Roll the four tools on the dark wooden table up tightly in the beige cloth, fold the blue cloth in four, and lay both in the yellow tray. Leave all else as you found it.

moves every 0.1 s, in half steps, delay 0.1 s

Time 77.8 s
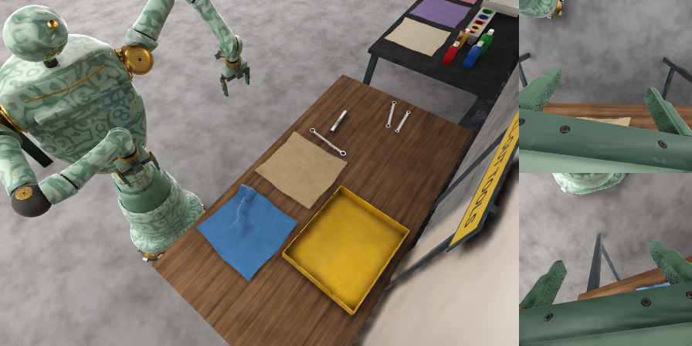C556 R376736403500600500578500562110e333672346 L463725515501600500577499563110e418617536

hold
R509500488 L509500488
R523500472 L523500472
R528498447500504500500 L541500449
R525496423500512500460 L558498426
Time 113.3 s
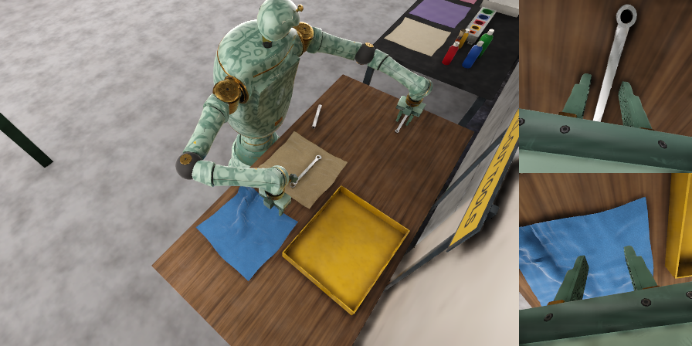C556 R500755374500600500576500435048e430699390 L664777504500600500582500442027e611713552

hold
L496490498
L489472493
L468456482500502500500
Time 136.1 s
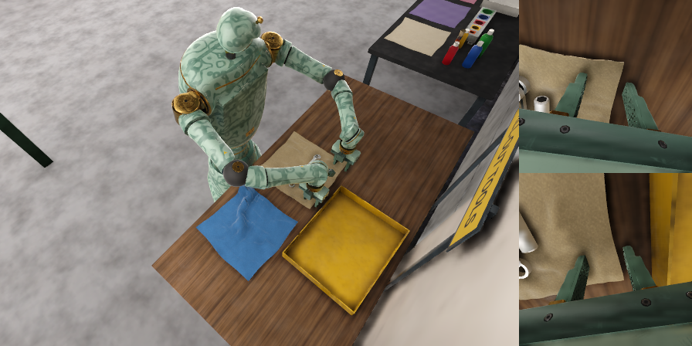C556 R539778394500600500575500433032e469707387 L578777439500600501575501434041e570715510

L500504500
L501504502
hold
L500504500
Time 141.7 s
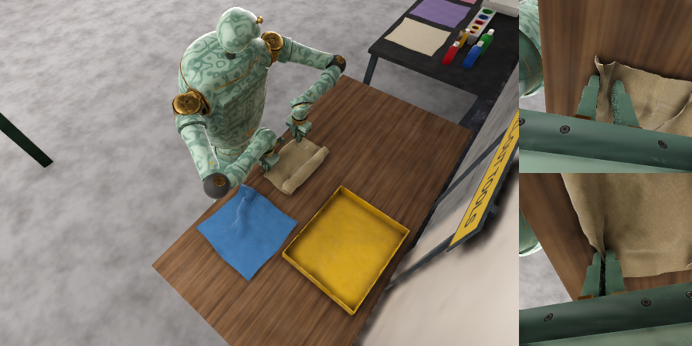C556 R494778436501600499575499434003e452713379 L532778480500600499575499434022e576716537

R497506499 L500504500503500501490
L500504500502500499495
L500504500500500500495
hold
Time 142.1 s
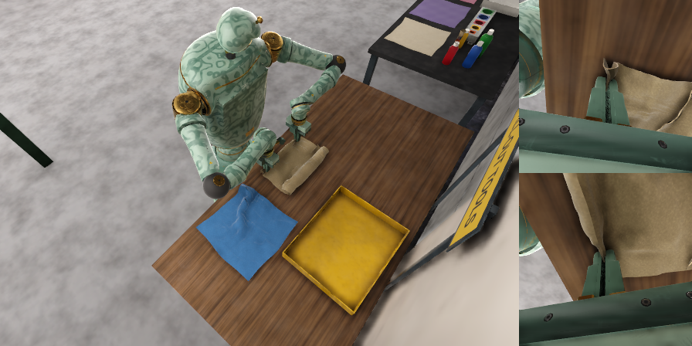C556 R494778436500600500575500434003e451713379 L532778480501600500575499434002e576716537

hold
hold
hold
R502486496 L503484498
R506464491 L510460494
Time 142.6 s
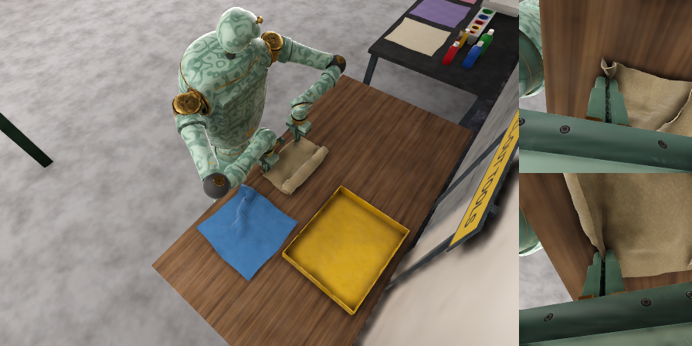C556 R494778436500600500575500434003e451713379 L532777480500600500575500434003e576716537

R518434484 L521432485
R529416475 L530416477
R541416463 L543418464
R551430454 L551430454e505456481
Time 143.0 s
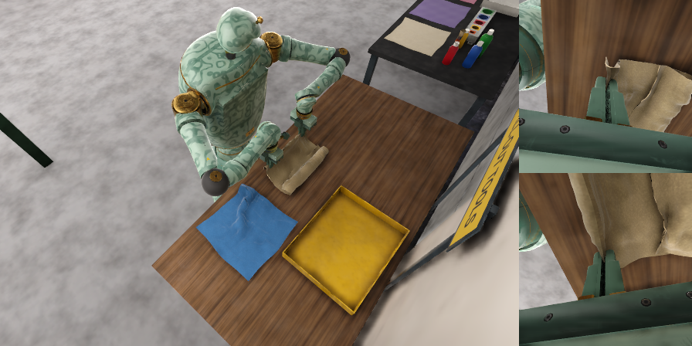C556 R499763432500600500575500434003e452705377 L537763476500600499575499434003e578706536

R562446448499500503500 L562446445e502472480
R570460442502500503500 L569460441504500502500e499482472
R576480436506500506500 L573480436507500507500
R577500434508500509500 L574502433509500511500
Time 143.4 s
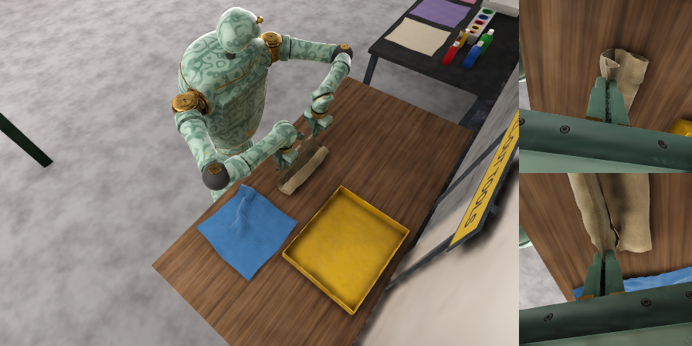C556 R513753420498600502575503434003e454695377 L551752463498600502575502434003e579699531

R574522438509500511500 L572524434509500511500
R572540441510500513500 L570540438509500511500
R563558447510500513500 L562558445510500513500
R554570455509500511500 L553572453509500511500
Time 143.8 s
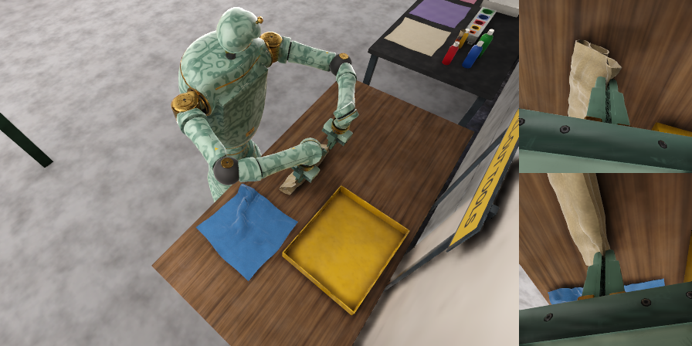C556 R528758406488599510574516434003e463695382 L566758450489599509574515434003e576702519

R545576463508500509500 L544576461508500509500
R536570471508500509500 L533570470508500509500
R520548483 L518548484
R509524492501498502522 L509526492502500499521
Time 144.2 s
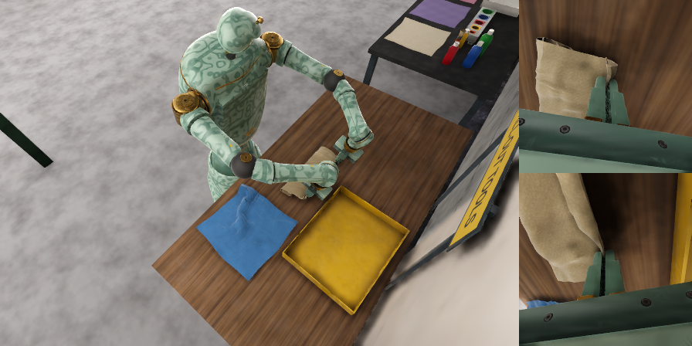C556 R536771399481597517572525436003e476702392 L575771442481597516572525436003e568710504

R507508493499498498500 L509510492500500496500
R514500489495500496500 L513500487497500495500
R522486482492500491500 L522484482492500491500
R525466480490500487500 L524466478490500487500
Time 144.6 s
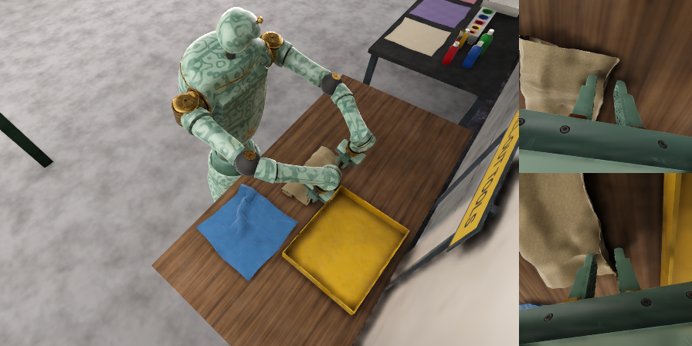C556 R539774396482597515573523436025e479704396 L578774440482597515573523435024e565711500

R513448487487500487500 L514450489489500486500
R496442500487500487500 L499442503489500486500
R469452519490500487500e444480448 L477452524488500489500
R445472536491500489540 L453470546491500489540
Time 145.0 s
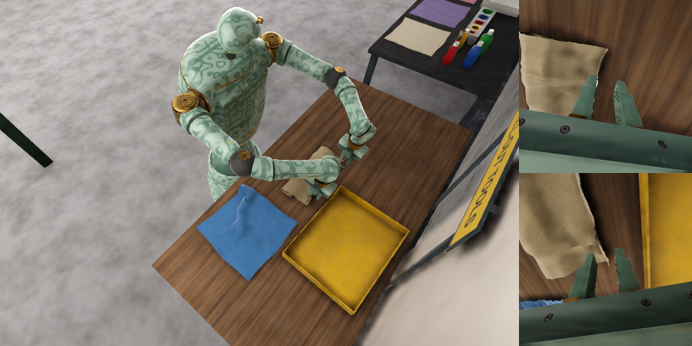C556 R541764394492599507575510434025e475698391 L580763438493599507574510434024e569706504

R425490549492500491540 L437488565492500491540
R414502555493500493540 L429502572493500493540
R426510548497500495534 L439510561495500496536
R447512533498500497500 L456510544499500498500
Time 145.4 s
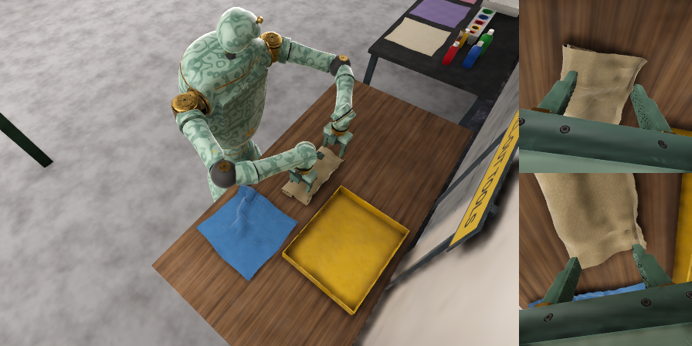C556 R526762405499600500575501434084e461698380 L567762451500600500575500433085e576705521

R473508517 L474508523500500500500
hold
hold
R498500501
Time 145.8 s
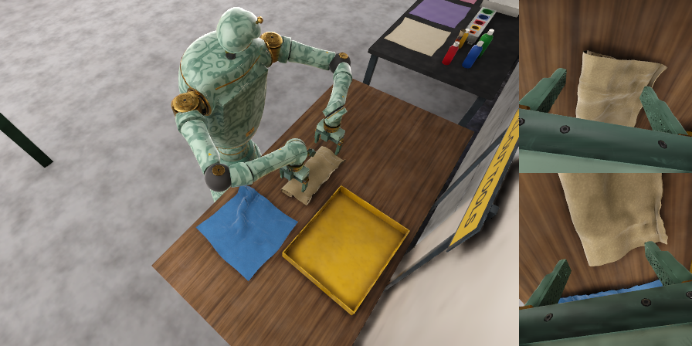C556 R521763408500600500575500434098e456699378 L562763455500600499575499434098e577706526

hold
hold
hold
R500512500 L498512501500498500500
R499528498500498500500 L495528503
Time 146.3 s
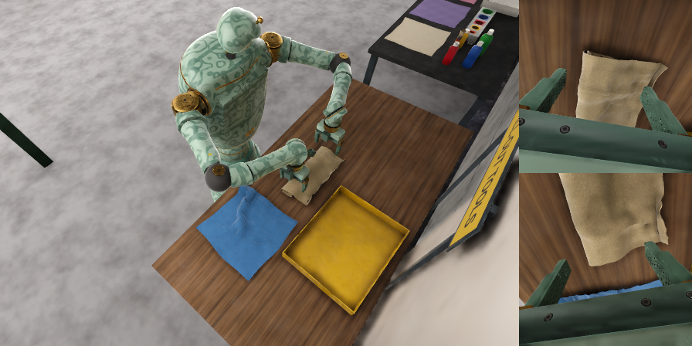C556 R521764408500600500575500434098e456699378 L562763455500600499575500434098e577706526

R499544498 L493544504500496500500
R499552498500498500500 L492552503
R498548501500498500500 L496546500500498500500
R498536501 L497536502
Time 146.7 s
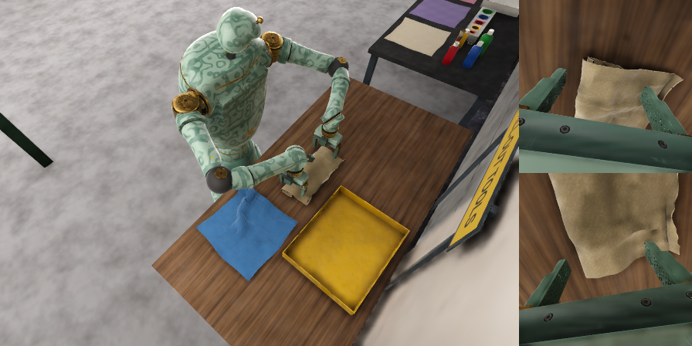C556 R521773407499600500576501435098e456703379 L561773456500600500576500435098e576711526

R500520500 L498522501
R500510500 L498512501
hold
hold
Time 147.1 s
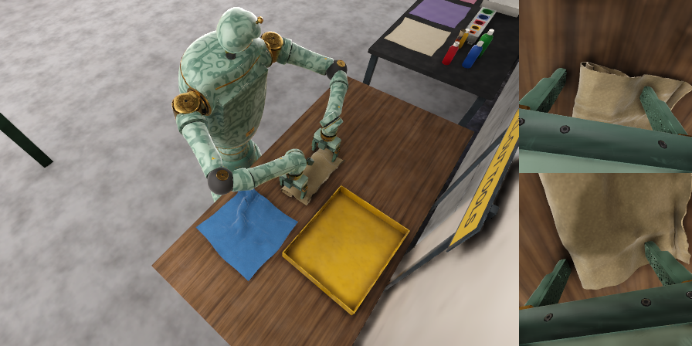C556 R521778407500600500576500435098e456707379 L561777456500600500576500435098e575715526

R498500501
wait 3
R498498501500500500460 L500500500500500500460
R497498499500500500460 L499500498500500500460
R500500500500500500460 L499498498500500500460
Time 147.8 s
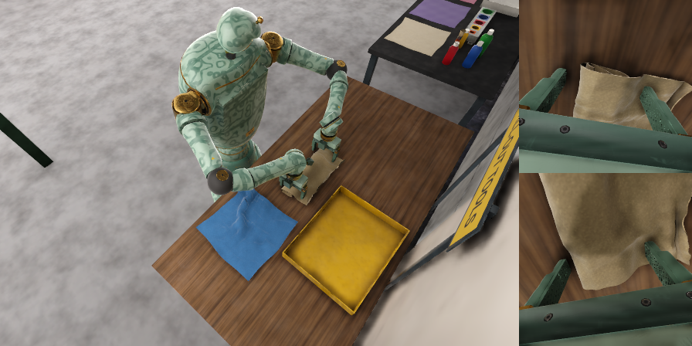C556 R520778407500600500576500435097e456707379 L561777456500600500576500435096e575715526

R501500502500500500490 L498498501500500500460
R500498500500500500490 L499500503500500500490
R497498499500500500490 L500500500500500500490
R500500500500500500490 L500500500500500500490
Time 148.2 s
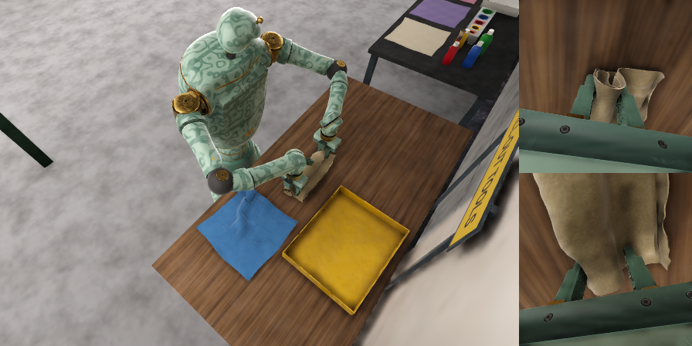C556 R521778407500600500576500435047e456707379 L561777456500600500576500435040e575715526

R501500502500500500490 L500498500500500500490
R501500502500500500490 L499498503500500500490
R499498503500500500490 L501498502500500500490
R498500501500500500490 L500500500500500500495
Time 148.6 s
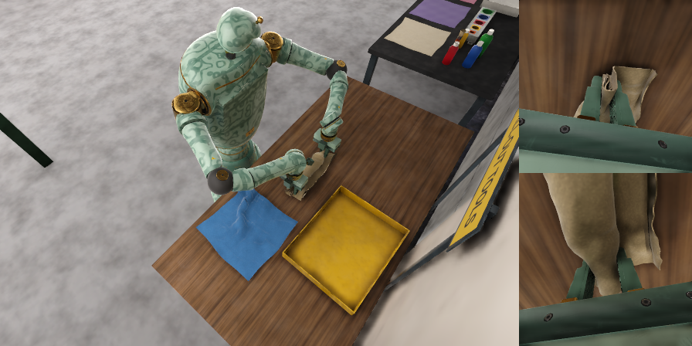C556 R521778407500600500576500435028e456707379 L561777456500600500576500435012e575715526

R500500500500500500490 L498500501500500500492
R500500500500500500491 L498500501
R500500500500500500491
R500500500500500500494
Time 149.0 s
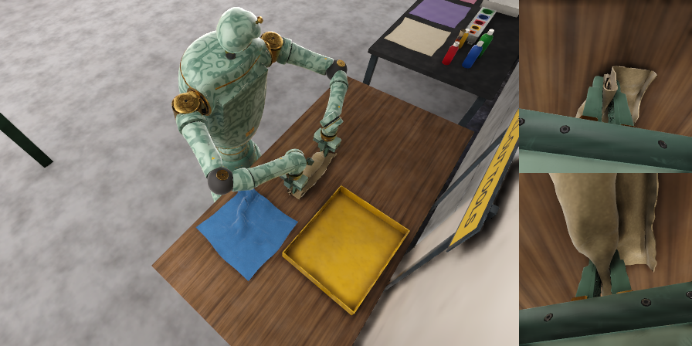C556 R521778407500600500576500436012e456707379 L561777456500600500576500435009e575715526

R500500500500500500494
R498500501500500500495 L500500500500500500495
L500500500500500500495
R499502503
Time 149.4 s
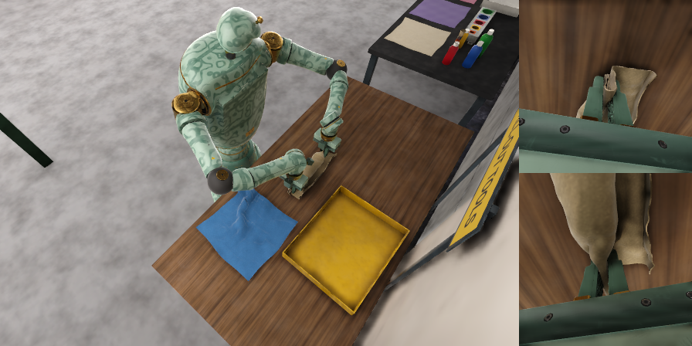C556 R521778407500600500577500436008e456706379 L561777456500600500576500435008e575714526

hold
hold
hold
R501490502 L497490499
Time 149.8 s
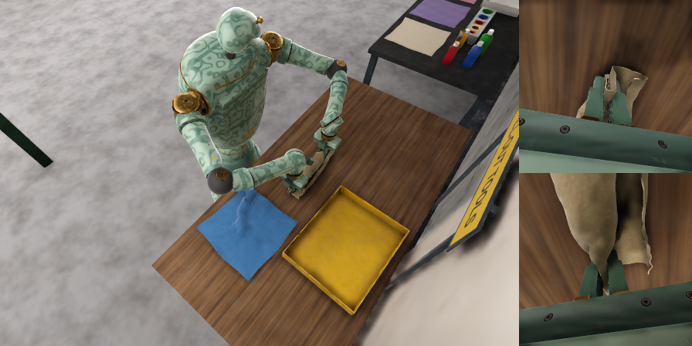C556 R520778407500600500577500436008e456706379 L561777456500600500576500435007e575714526

R499476503 L497474499
R498452501 L500452500
R498434501 L500434500
R500426500 L498426501
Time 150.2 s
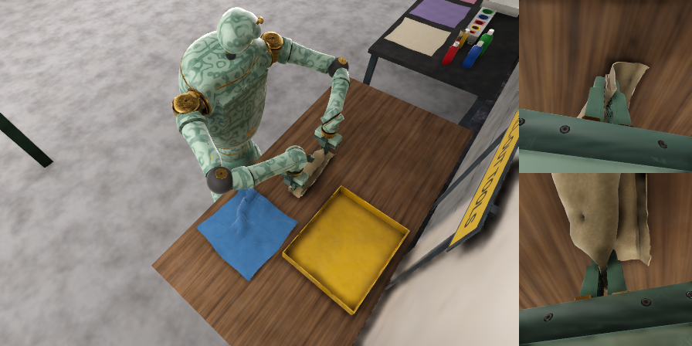C556 R521771407500600500576500436006e456704379 L561770456500600500576500435006e576711526

R499432498 L500432500
R506466494 L505466497
R513504490 L513506490
R522534482 L522536482
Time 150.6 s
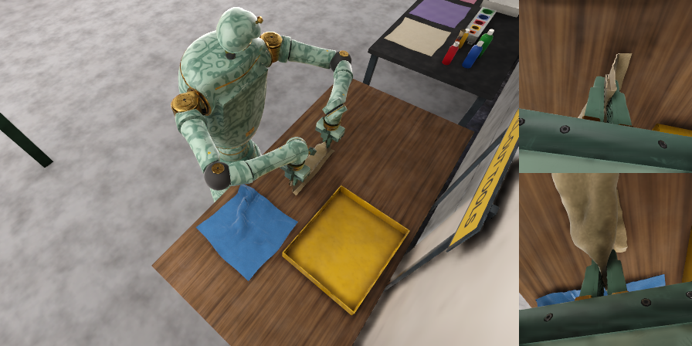C556 R522761407500600500577500436006e456696378 L562760455500600500576500435006e577704526

R530544477 L529544475
R535546473 L534546472
R536542471 L535542469
R534534472 L533536473
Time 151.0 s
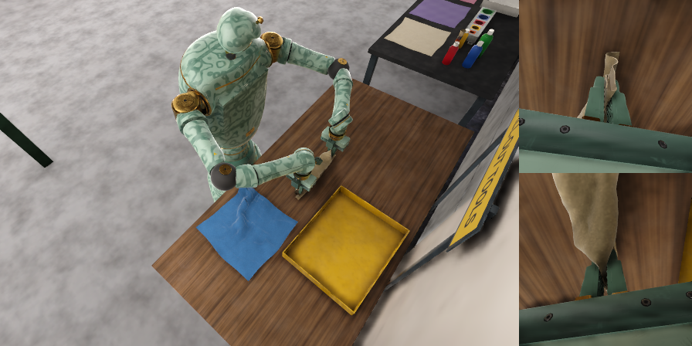C556 R528771401499600500576501436006e460701380 L569770450499600501576501435006e575709522

R528528478 L527528476
R518514487 L517514485
R507506496499500498540 L506506494497498499540
R503502501499500498540 L499502498497498499540
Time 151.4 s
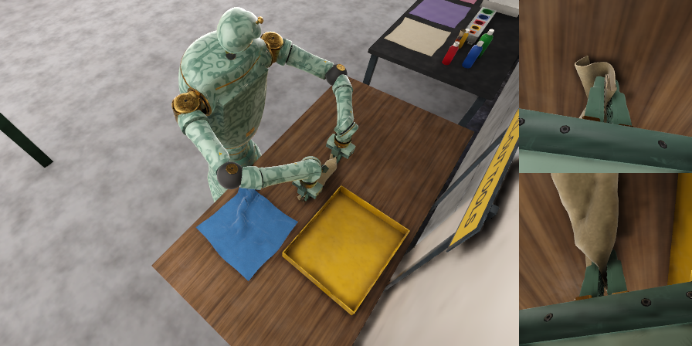C556 R533776397499600500576501436009e464704383 L574775445500600500576500435011e573713517

R500500500499500498533 L500500500500500500530
hold
R498496501
R498488501e497502499 L498488501
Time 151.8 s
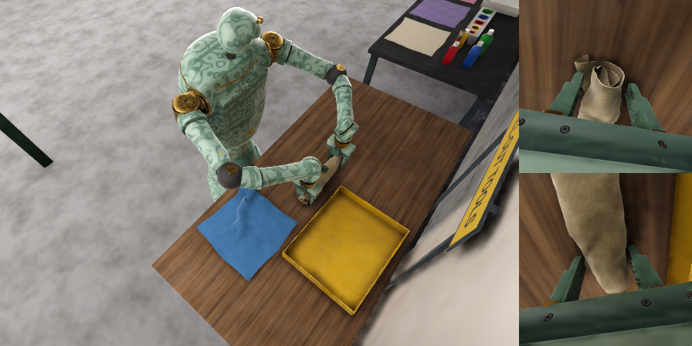C556 R533776397500600499576500436056e464704383 L574775445500600500576500436056e573713517

R498476501 L499474503
R495452503 L498450504
R489432509 L489432509
R471436530 L469434526
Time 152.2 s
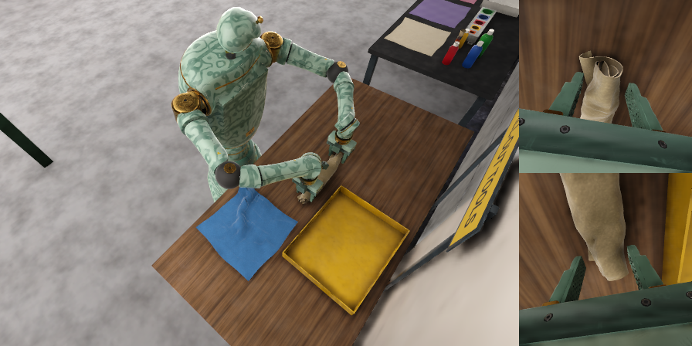C556 R533769397500600499576500436056e463702383 L573768445500600500576500436056e574710518

R452454551501500502460 L447452547499500498492
R435474566501500502460 L431474564
R427486576500500500460 L424488571
R425496580500500500484 L418498572503500501500
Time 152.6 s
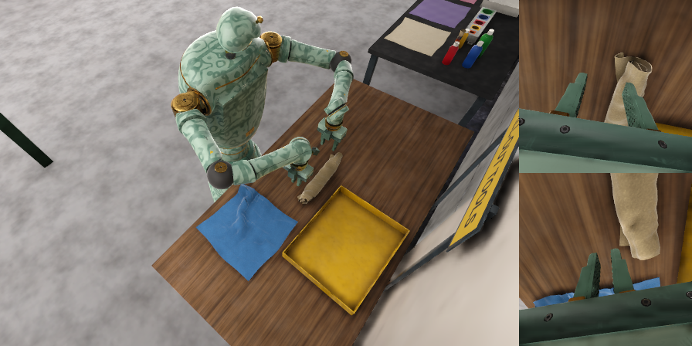C556 R524760407500600500576500436016e458697379 L564759454501600499577498436048e577704526

R425500580 L416504573
R423504581 L416512573
R423508581 L421516570e501514528
R423512581 L436518556
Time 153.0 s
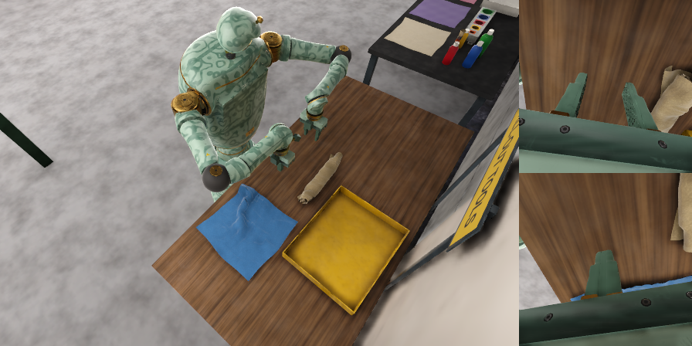C556 R507760426501600499576499436000e454698377 L544761471501600499577499436048e578702534

R429516575e512532509 L454520540
R442518562 L474514523
R459518544
R479510523
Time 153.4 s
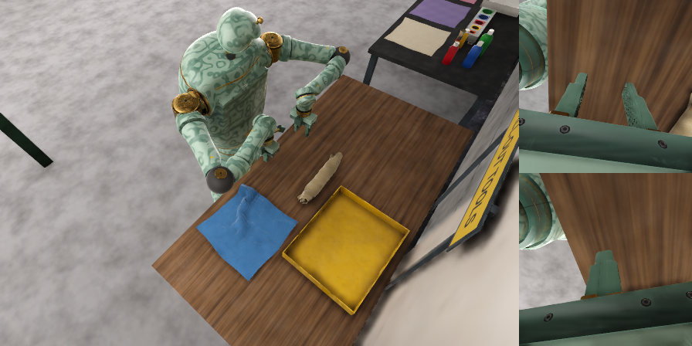C556 R493763441500600499576499436000e456704379 L536764479501600499577499436048e578706537

hold
hold
hold
B500498500
B500493500
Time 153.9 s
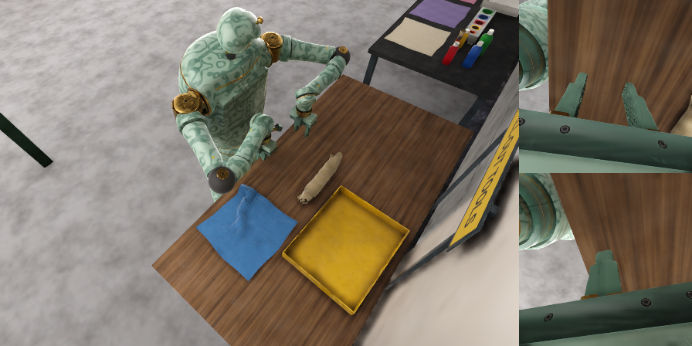C556 R492764442500600500576500436000e457705379 L536764479500600500577500436048e578706537

B499485500
B499476500
B499468499
B499461499
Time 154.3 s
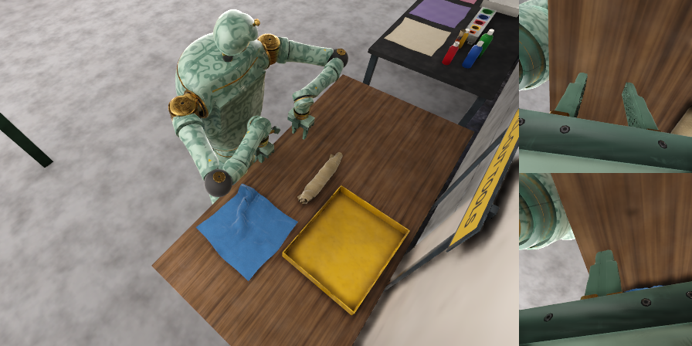C556 R488764438500600500576500436000e453705375 L532764474500600500577500436048e574706533

B498455500
B498449500
B498444499
B498442499
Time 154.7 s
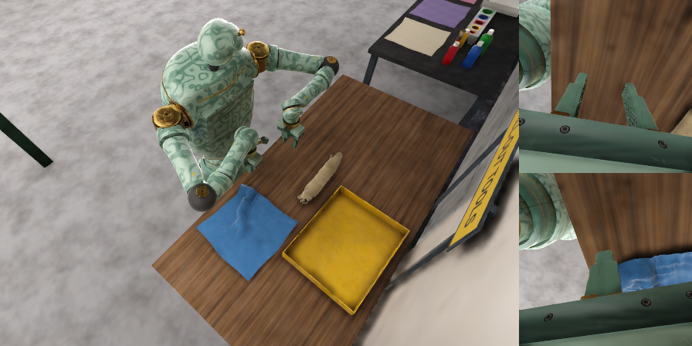C556 R475764424500600500576500435000e440705361 L519764460500600500576500436048e561706519

B498439499
B497438499
B497436500
B498438500
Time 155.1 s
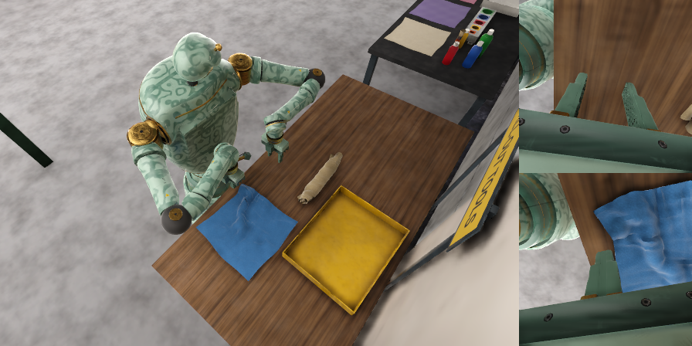C556 R457764405500600500576500435000e422705342 L502764441500600500576500435048e544706499

B498441499
L501500502 B498444499
B498449499
B498453499
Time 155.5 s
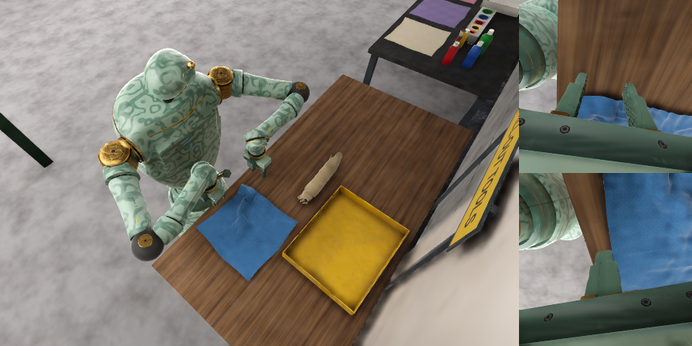C556 R439764386500600500576500435000e404705323 L484764421500600500576500435048e526706480

B498459500
B499465500
B499473500
B499482499
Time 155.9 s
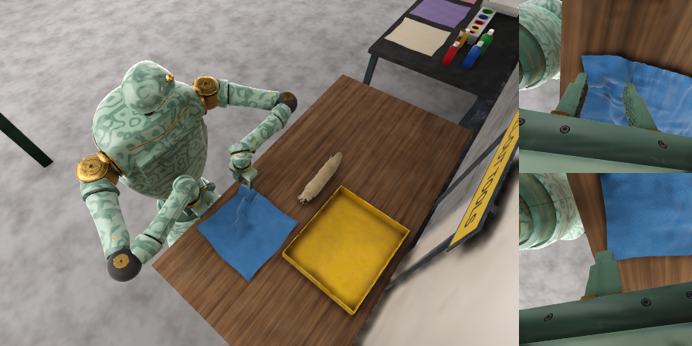C556 R426764372500600500576500435000e391705310 L471764408500600500576500435048e514706466

B500490500
hold
hold
hold
